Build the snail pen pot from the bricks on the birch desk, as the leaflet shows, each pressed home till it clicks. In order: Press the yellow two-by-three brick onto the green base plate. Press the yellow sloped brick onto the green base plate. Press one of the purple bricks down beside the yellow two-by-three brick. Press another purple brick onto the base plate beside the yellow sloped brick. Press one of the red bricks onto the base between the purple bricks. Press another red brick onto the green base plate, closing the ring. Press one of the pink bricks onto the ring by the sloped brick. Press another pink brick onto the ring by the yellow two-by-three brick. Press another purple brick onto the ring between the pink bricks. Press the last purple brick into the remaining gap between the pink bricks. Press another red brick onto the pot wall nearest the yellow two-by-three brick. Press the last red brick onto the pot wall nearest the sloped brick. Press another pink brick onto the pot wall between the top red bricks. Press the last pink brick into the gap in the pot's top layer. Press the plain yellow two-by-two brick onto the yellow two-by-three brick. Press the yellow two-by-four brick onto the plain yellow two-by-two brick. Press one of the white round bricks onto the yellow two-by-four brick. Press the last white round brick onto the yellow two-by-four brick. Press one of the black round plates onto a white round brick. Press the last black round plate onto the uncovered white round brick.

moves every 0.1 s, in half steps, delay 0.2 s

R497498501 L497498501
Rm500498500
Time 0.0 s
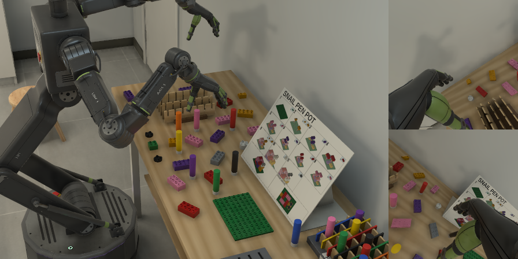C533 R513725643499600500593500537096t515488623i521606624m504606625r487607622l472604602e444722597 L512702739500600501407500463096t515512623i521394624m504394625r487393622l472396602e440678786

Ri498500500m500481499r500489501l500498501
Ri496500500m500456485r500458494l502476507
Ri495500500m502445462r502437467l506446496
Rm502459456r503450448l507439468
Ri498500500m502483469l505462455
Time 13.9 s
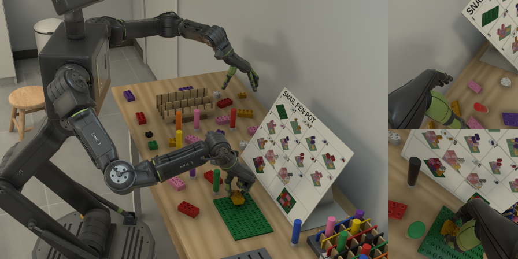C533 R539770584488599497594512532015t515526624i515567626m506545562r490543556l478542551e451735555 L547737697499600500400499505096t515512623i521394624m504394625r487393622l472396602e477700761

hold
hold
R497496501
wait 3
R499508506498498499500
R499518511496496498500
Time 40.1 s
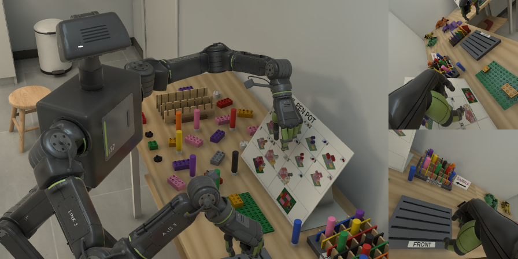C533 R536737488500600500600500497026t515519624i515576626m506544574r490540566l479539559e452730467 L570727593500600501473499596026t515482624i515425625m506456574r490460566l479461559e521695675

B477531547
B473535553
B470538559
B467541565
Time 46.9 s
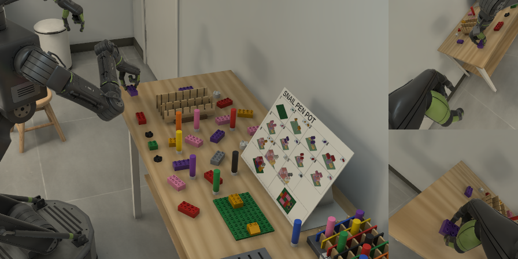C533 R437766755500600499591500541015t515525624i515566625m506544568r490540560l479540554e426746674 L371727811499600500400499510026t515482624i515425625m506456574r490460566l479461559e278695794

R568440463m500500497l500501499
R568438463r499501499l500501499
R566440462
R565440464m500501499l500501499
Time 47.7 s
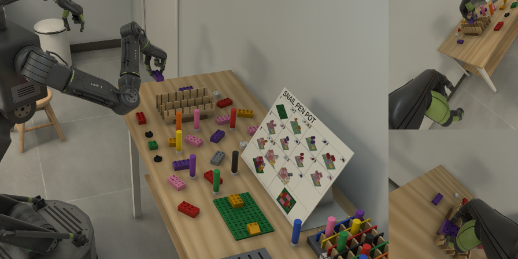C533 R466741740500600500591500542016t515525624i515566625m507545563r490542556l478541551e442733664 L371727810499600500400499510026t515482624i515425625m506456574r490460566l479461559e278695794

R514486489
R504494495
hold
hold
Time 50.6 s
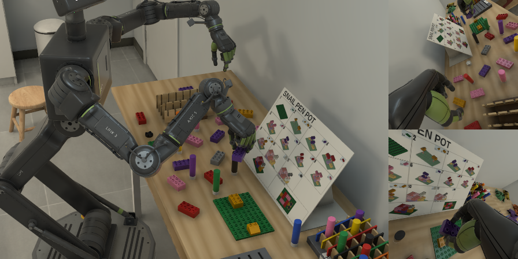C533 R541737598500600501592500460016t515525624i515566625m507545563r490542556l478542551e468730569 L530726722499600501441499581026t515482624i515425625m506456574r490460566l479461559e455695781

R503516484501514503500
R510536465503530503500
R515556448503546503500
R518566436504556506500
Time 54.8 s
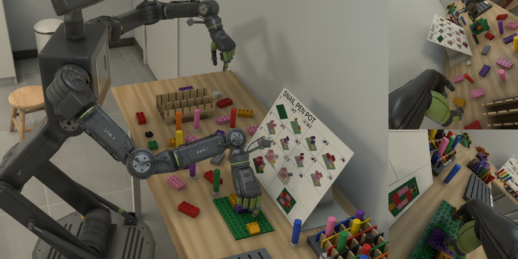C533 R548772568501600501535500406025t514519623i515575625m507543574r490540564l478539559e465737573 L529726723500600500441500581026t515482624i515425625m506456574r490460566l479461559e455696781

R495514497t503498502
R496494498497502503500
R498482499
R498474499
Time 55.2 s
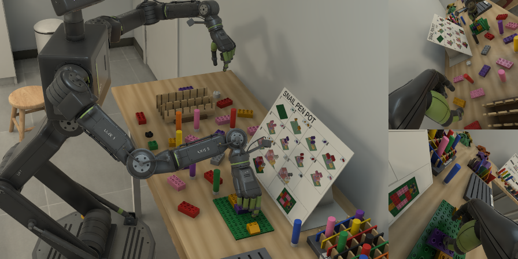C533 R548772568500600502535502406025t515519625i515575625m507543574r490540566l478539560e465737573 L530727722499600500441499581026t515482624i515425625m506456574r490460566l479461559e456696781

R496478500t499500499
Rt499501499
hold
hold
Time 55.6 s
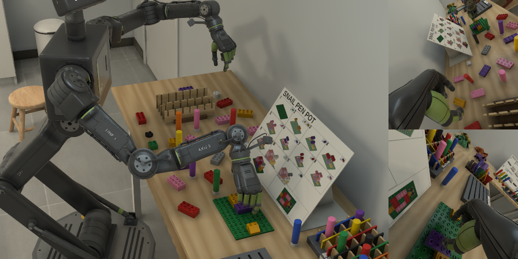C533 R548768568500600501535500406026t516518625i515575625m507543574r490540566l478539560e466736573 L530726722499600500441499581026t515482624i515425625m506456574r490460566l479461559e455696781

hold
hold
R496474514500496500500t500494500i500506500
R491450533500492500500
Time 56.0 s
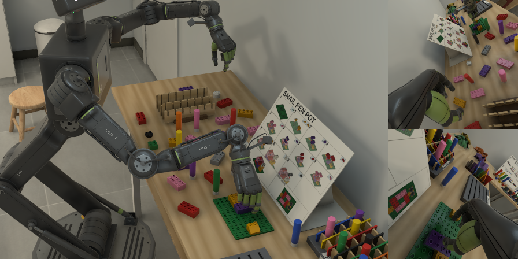C533 R548769568500600500535500406026t515518624i515575625m507543574r490540566l478539560e466736573 L530727722499600500441499581026t515482624i515425625m506456574r490460566l479461559e455696781

R484444568500488500500e509492509
R478448600500482500500
R476452614500478500500
R477454613502478501500e521482521
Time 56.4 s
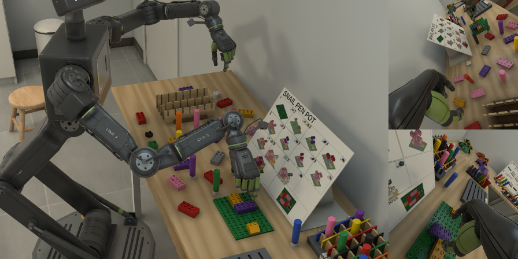C533 R546759578500600500541500409034t515513624i515581625m507543574r490540566l478539560e467735573 L530726722499600500441499581026t515482624i515425625m506456574r490460566l479461559e455696781

R481460595502482501500e530440483
R482468573500488500500e532422469
R483474561502490501500e528430482
R484474569504486502500e527442504
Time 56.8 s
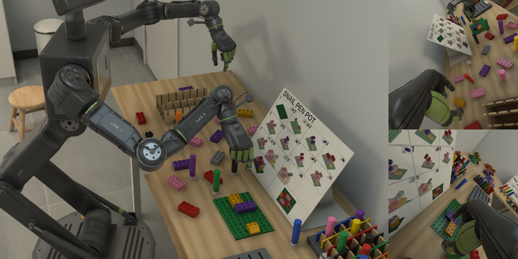C533 R541750601501600499554499416034t515513624i515581625m507543574r490540566l478539560e471730576 L530727722499600500441499581026t515482624i515425625m506456574r490460566l479461559e455695781

R478474596502482501500e531444523
R473482615502478501500e533456544
R474494624502476501500e531466558
R475510623500478500500e529460562
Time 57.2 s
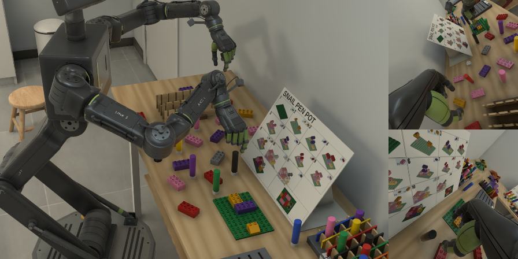C533 R537746620500600500564500423034t515513624i515581625m507543574r490540566l478539560e478716576 L530727722499600500441499581026t515482624i515425625m506456574r490460566l479461559e455695781

R473530615500478500500e526456563
R475544612502478501500e520466566
R477548608502480501500e511494576
R475546607502480501500e504516583
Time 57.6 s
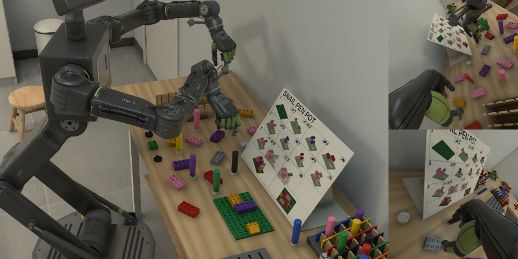C533 R531750646500600499576499435034t515513624i515581625m507543574r490540566l478539560e484707589 L530727722499600500441499581026t515482624i515425625m506456574r490460566l479461559e455695781

R476542595501482498500e496526575
R481538579501484498500e494520566
R487536553500488500500
R493526530
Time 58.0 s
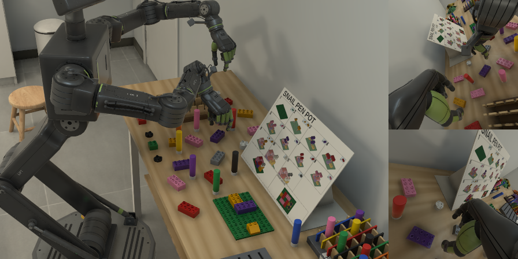C533 R527760669500600499585500447034t515513624i515581625m507543574r490540566l478539560e485709606 L530727722499600500441499581026t515482624i515425625m506456574r490460566l479461559e455695781

R496512509503498499500
R497502501
hold
hold
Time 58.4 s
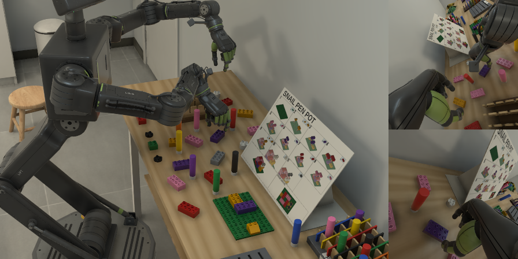C533 R525766675500600500587500451034t515513624i515581625m507543574r490540566l478539560e484711613 L530727722499600500441499581026t515482624i515425625m506456574r490460566l479461559e455695781

R495524502t500507500i500495500
R491548505500498500500
R492550503i500495500
R496536498t500504500i500495500
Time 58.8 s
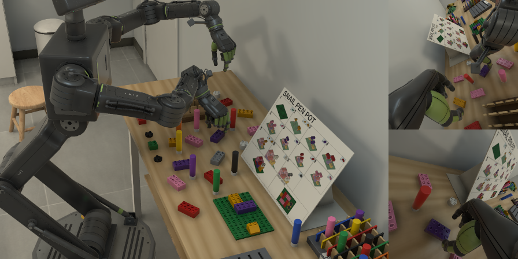C533 R525769676500600500587500451030t515516625i515579625m507543574r490540566l478539560e484713613 L530727722499600500441499581026t515482624i515425625m506456574r490460566l479461559e455695781

R497520497t500504500i500495500
Ri500495500
Rt500504500i500495500
R498496499t500504500i500494500
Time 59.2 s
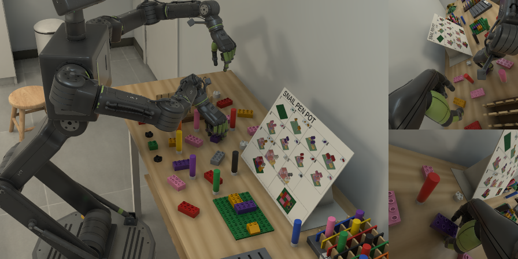C533 R524776676500600500587500451021t515521625i515573626m507543574r490540566l478539560e482717614 L530727722499600500441499581026t515482624i515425625m506456574r490460566l479461559e455695781

Rt500504500i500494500
Rt499500500i500499500
Rt500505499i501495499
Rt500509498i501491498m500500497r500500497l501501498
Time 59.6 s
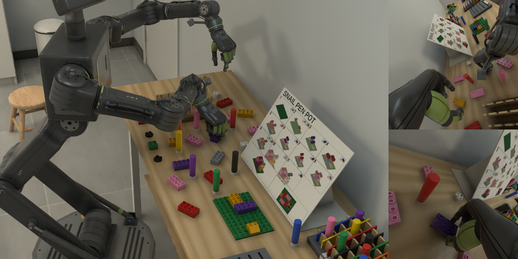C533 R524776676500600500587500451016t515524625i515568626m507543574r490540566l478539560e482717614 L530727722499600500441499581026t515482624i515425625m506456574r490460566l479461559e455695781

Rt501512497i501488497
Rm500500497r500500497l501500497
R497494497t501513497i502488497m500500497r500500497l501500497
R500472487500502500500m500500497
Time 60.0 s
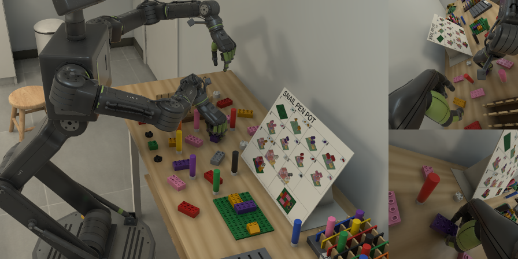C533 R524776676500600500587500451015t515525624i515567626m507543571r490540563l479540558e482717614 L530727722499600500441499581026t515482624i515425625m506456574r490460566l479461559e455695781

R502448468501506498500m500500497r500500497l500500498e513470473
R507436433499512497500m500500497r500500497l500500498
R510434401498518499500
R510434388498520499500m500500497r500501497l500501498
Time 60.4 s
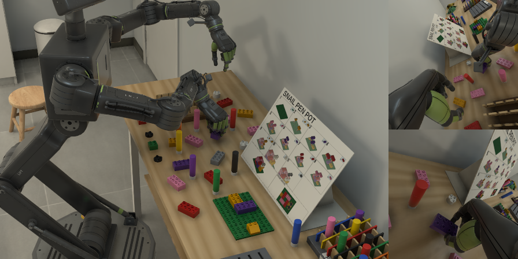C533 R525769671501600500586499449014t515526624i515567626m507543567r490540560l479539555e483714611 L530727722499600500441499581026t515482624i515425625m506456574r490460566l479461559e455695781

R512434389497518497500e503452418
R512434387497520497500e500428419
R512434389498520499500m500501499r499501499l500501499e494412422
R511438384498520499500e485420423
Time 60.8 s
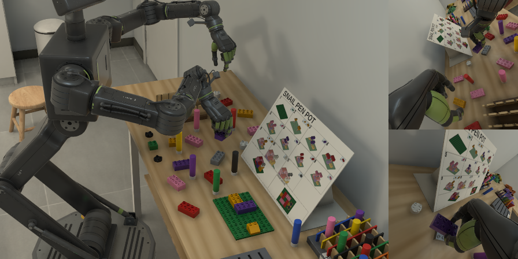C533 R528755647503600498578496437014t515526624i515567626m507543564r491541557l479540552e485706592 L530727722499600500441499581026t515482624i515425625m506456574r490460566l479461559e455695781

R511448384496520498500e477448426 Le503500499
R512468378496522498500m500501499r500502499l500501499e469476424
R514490374496522498500e466494430
R514512374496522498500e466506436
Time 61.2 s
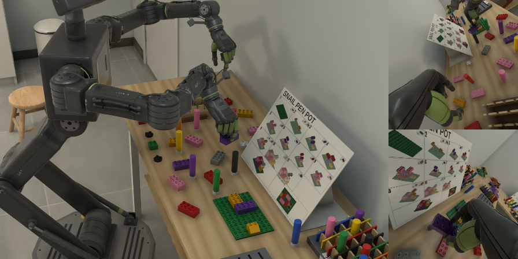C533 R531743622504600496567494426015t515526624i515567626m507544563r490542556l478541552e481691574 L530727722499600500441499581026t515482624i515425625m506456574r490460566l479461559e455695781

R513532376496522498500e465514442
R513544381497520497500e464518448
R512550382496520498500e467520456
R511554384496520498500
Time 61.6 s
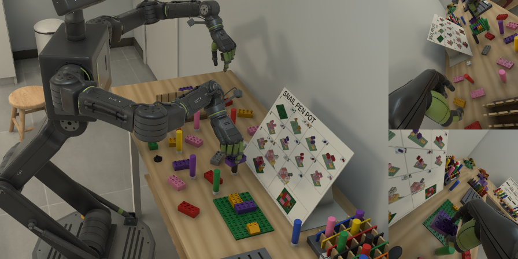C533 R535748595504600493554492416015t515526624i515567626m507545563r490543556l478542551e474691560 L530727722499600500441499581026t515482624i515425625m506456574r490460566l479461559e455695781

R512554389496520498500
R509550399496518498500
R507546413497516497500
R505540436497512497500
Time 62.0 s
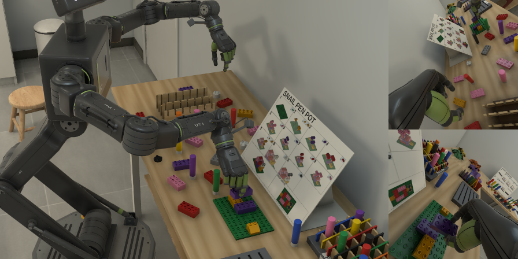C533 R538760570504599490540490409015t515526624i515567626m507545563r490543556l478542551e467697551 L530726722499600500441499581026t515482624i515425625m506456574r490460566l479461559e455695781

R502532461t502512497
R499518482498502499500
hold
R499498502
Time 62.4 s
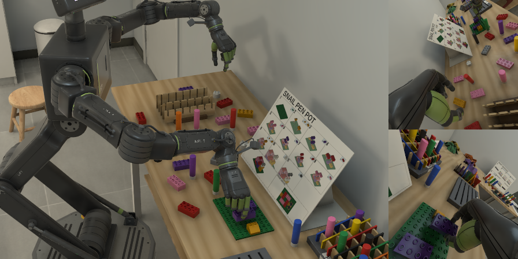C533 R539768558504599489534488407015t516526624i515567626m507545563r490543556l478542551e465701549 L530726722499600500441499581026t515482624i515425625m506456574r490460566l479461559e455695781

hold
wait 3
R499498502
hold
hold
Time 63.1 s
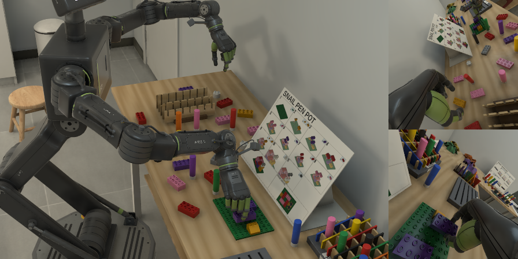C533 R540769558504599488533487407015t516526624i515567626m507545563r490543556l478542551e465702550 L530727722499600500441499581026t515482624i515425625m506456574r490460566l479461559e455695781

hold
R496514498498498499500
R496530498498496499500
R496526498
R499514497
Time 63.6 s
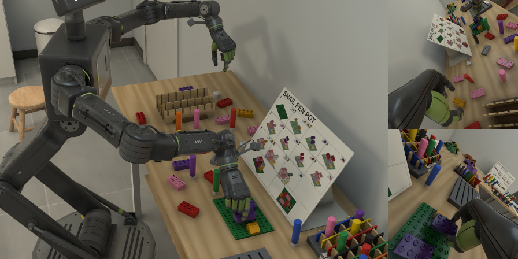C533 R540770558505599488534487407015t516526624i515567626m507545563r490543556l478542551e465702550 L530726722499600500441499581026t515482624i515425625m506456574r490460566l479461559e455695781

R501506494
R502502490504500500500
R501502487514500504500
R501502489521500507500
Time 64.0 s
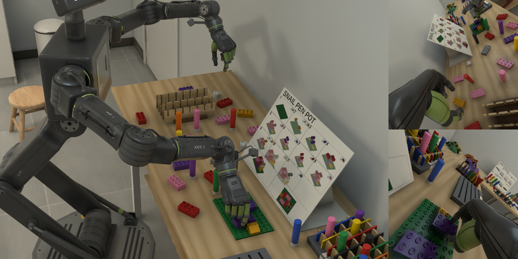C533 R540774557505599488535487407015t516526624i515567626m507545563r490543556l478542551e465704550 L530726722499600500441499581026t515482624i515425625m506456574r490460566l479461559e455695781

R498502495515500505500
R497500501
hold
hold
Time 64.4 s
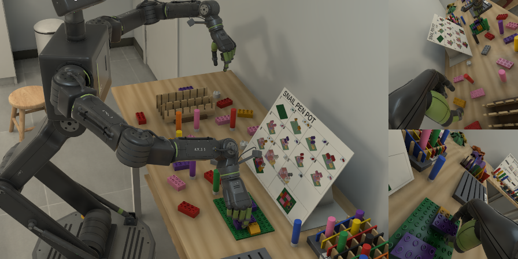C533 R540775556501600499535498406015t516526624i515567626m507545563r490543556l478542551e463704549 L530727722499600500441499581026t515482624i515425625m506456574r490460566l479461559e455695781

R497498501t501509498i501490497
R498496499t500503499i500497499
R498492499t500499500i500501500
R498486499t500497500i500503500
R501470498t500495500i500505500
R506458492496502498500t499493500i500508500m500499505r500498504l501498503
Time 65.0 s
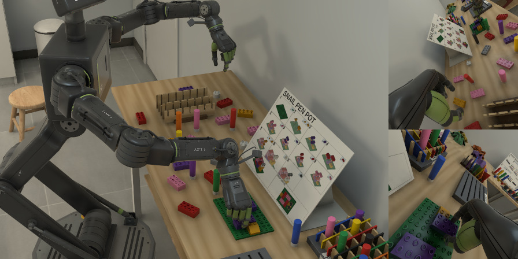C533 R540774556501600499535499406018t516524624i515569626m507545563r490543556l478542551e463704548 L530727722499600500441499581026t515482624i515425625m506456574r490460566l479461559e455695781

R522470475485502495500t499496500i500505500m500499506l500499503
R536488464477500494500m500500506r500498507l500499504e527498528
R524506476484500497500m499500506r500500504l500499502e519502522
R505516494m499499505r500500502l501498504e507506510
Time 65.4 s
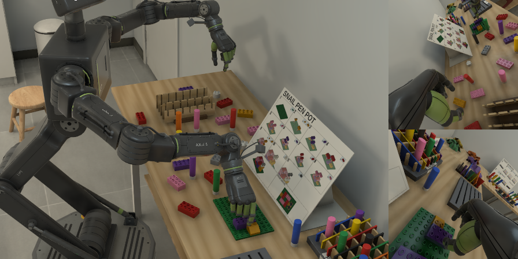C533 R544768552504600491534491407026t515518624i515575625m507544568r490541559l478541554e464702549 L530726722500600500441499581026t515482624i515425625m506456574r490460566l479461559e455695781

R496526500m500499504r500500502
R496530500m500500502l501499503
R494532499r500500502
R495538497r500500502l500500501
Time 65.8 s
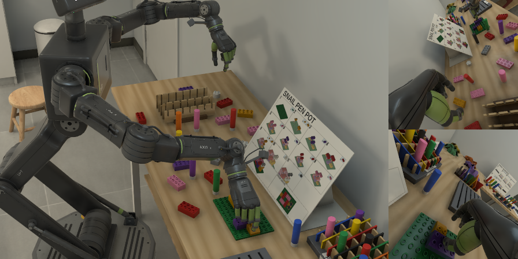C533 R546771550505599487534486407025t514519624i515575625m506543573r490541563l479539558e467703552 L530726722499600500441499581026t515482624i515425625m506456574r490460566l479461559e455695781

R495538496t500497501
R496530494t501496502r500499501l500500501
R494512493t502495502
R496492494t503494502
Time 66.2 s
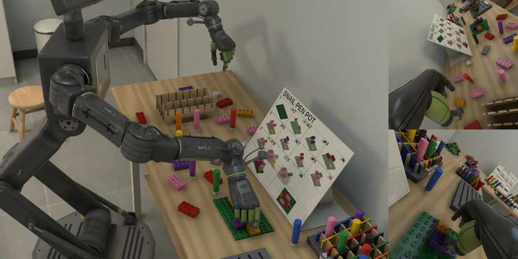C533 R546772551506599488534487407023t513522623i515575625m506544574r490541565l479539559e467704553 L529726723500600500441500581026t515482624i515425625m506456574r490460566l479461559e455695781

R497480497
R497472501t501496501
Rt499501500
R497490501
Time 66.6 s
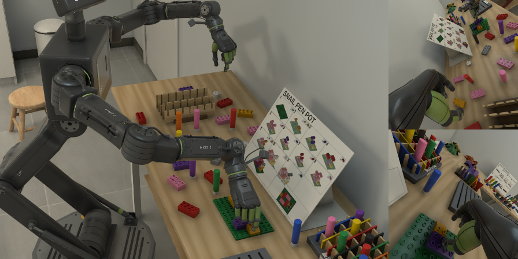C533 R546770550504599487534487407028t516516625i515575625m506544574r490540566l479539560e466703552 L530727722499600501441499581026t515482624i515425625m506456574r490460566l479461559e456695781

Rt499503499
hold
hold
hold
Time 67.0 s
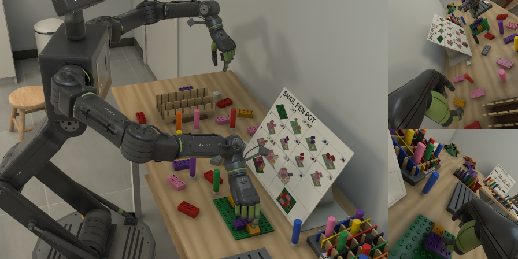C533 R546768550504599487534486407026t515518625i515575625m506544574r490540566l479539560e466702551 L530726722500600500441499581026t515482624i515425625m506456574r490460566l479461559e455695781

R493474506503496499500 L502516510t500506500i500494500
R486452516503492499500e485472480 L507536523
R471442535504482502500e476464471 L511554534
R456440557507472503500 L516566542
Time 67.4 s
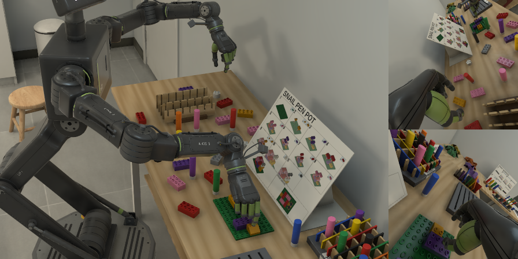C533 R545765551505599488536487408026t515519624i515575625m506544574r490540566l479539560e465701550 L531729724499600500441499581030t515485624i515422625m506456574r490460566l479461559e455696781

R450440565507466503500 L517570545
R448444566506466505500 L517574545
R449444567508466506500 L519572544
R451446568508466506500 L518570541501498498500
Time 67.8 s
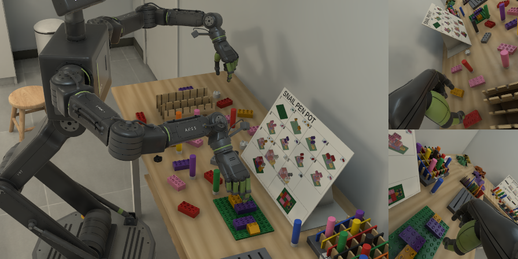C533 R536752563505600493555491417026t515518624i515575625m506544574r490540566l479539560e459694543 L534744733499600500441499581035t515488624i515419625m506456574r490460566l479461559e453700782

R455448561506468505500 L516566538
R459456551506472507500e486474492 L512556532
R468466540504480506500e492480494 L508544521
R478474529503486503500 L503532512
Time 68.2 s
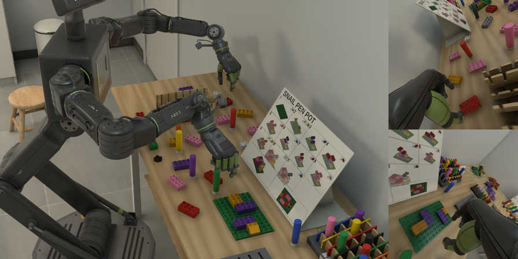C533 R526741577503600498574497432026t515518624i515575625m506544574r490540566l479539560e453690539 L538760742499600500441499580035t515488624i515419625m506456574r490460566l479461559e454705781

R489486515 L500516504
R497494503502498501500 L500502500
R498498499
hold
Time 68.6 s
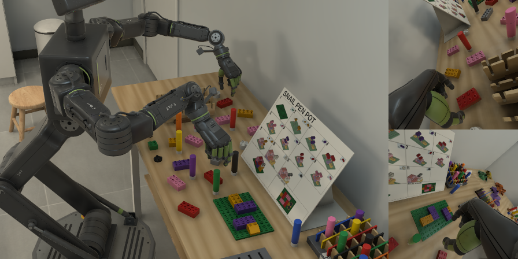C533 R522737582501600500579500439026t515518624i515575625m506544574r490540566l479539560e452687538 L539766744500600500440499580035t515488624i515419625m506456574r490460566l479461559e454708780

hold
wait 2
L497496501498500499500
hold
hold
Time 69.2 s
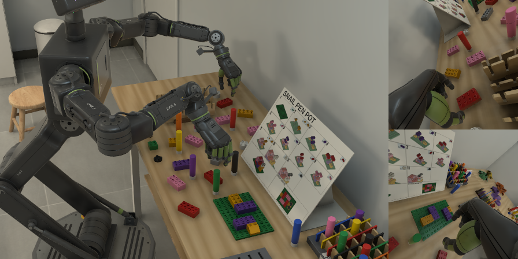C533 R522737582500600501579500439026t515518624i515575625m506544574r490540566l479539560e452687538 L539766744500600500441499580035t515488624i515419625m506456574r490460566l479461559e454708780

hold
L500524496t500494500i500505500
L501550494502502501500
L500550496i500505500
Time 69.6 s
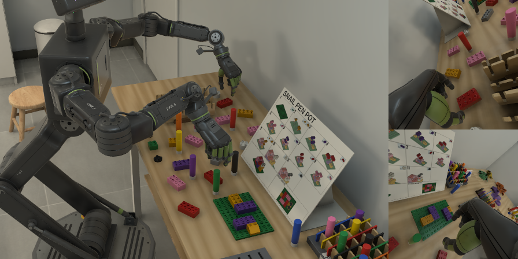C533 R522737582500600501579500439026t515518624i515575625m506544574r490540566l479539560e452687538 L540766744500600500440500580035t515488624i515419625m506456574r490460566l479461559e454708780

L499536497t500496500i500505500
L498518499i500505500
Lt500497500i500504500
Lt500497500i500504500
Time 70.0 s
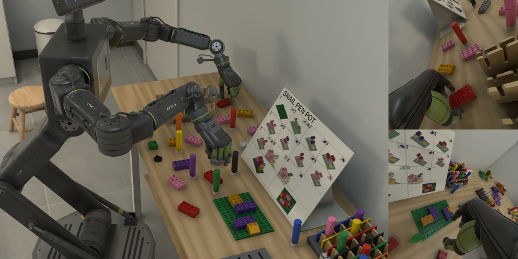C533 R522737582500600501579500439026t515518624i515575625m506544574r490540566l479539560e452687538 L540777744499600500441499581025t515481624i515426625m506456574r490460566l479461559e456712778

L498496499t500497500i500504500
Lt500497500i500504500
Lt500497500i500505500
Lt500497500i500505500
